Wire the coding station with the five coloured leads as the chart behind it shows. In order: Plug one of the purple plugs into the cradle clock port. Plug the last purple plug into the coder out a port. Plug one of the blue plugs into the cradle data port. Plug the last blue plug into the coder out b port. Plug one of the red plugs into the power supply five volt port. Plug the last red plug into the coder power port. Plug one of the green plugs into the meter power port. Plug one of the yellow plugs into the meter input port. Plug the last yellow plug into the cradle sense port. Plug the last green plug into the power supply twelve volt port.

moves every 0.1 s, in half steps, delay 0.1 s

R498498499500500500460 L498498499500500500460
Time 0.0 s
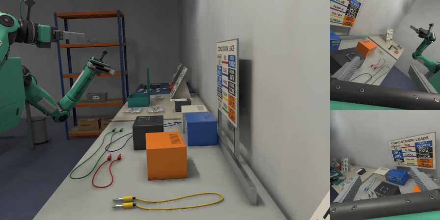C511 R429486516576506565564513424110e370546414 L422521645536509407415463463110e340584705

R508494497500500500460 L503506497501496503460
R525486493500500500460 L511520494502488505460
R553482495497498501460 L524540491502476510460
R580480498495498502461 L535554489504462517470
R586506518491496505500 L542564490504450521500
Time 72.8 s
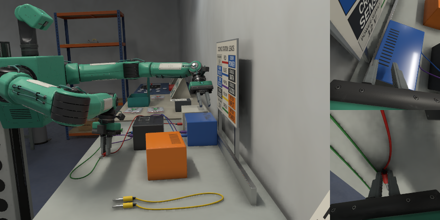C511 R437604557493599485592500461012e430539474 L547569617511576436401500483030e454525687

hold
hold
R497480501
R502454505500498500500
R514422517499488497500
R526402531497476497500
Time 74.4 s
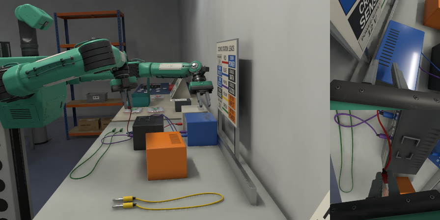C511 R462560586521595476590491543012e447503506 L547569617511576436401500483030e454525687

R568500575492444492500
R568506575491444492500
R569510578491444492500
R570512579491444492500
R572516575492444492500
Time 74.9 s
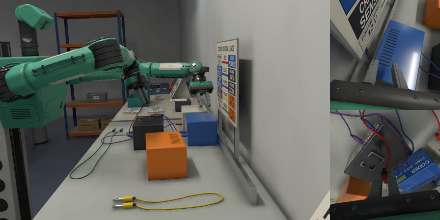C511 R480559605538591482557493582012e451502523 L547569617511576436401500483030e454525688

R574526565492444492500
R578546541492446492500
R577562518494452493500
R566572498496462494500
R550572491497474497500
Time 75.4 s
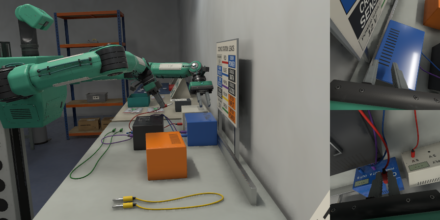C511 R500569620548587496512498599012e453509531 L547569618511576436401500483030e454525688

R531558489
R518542493
R507522494
hold
hold
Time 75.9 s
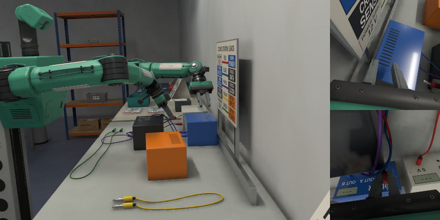C511 R508582618550587500500500600012e454517531 L547569618511576436401500483030e454525688

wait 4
R497498497
hold
hold
hold
R501492498500498504500 L497508497
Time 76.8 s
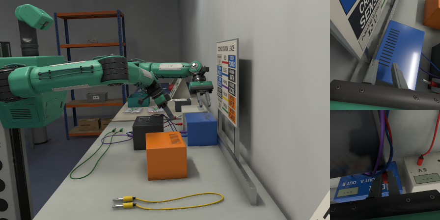C511 R508582618550587500500500600012e454517530 L547569617511576436401500483030e454525688

R505486498499498513500 L497518492502502501500
R510480498500500526500 L497526492
R510482498500502539500 L498528495
R503504497501502542500 L496526498
R498530499500500535500 L496520498
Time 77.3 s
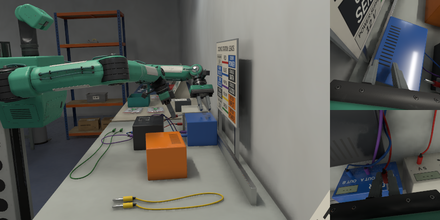C511 R510579618534594500500500600012e454517533 L547574616510577437401500484030e454528686

R496550498500500520500 L496518498
R498554499 L494518498
R501550498 L493524497
R503542497 L492530499
R503528497
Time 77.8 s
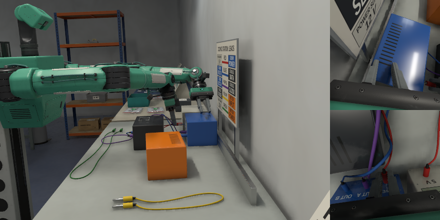C511 R510590618518598500501500600012e455525537 L547576616511576436401500484029e454529686

R503518499 L492532499
R503508499
hold
hold
hold
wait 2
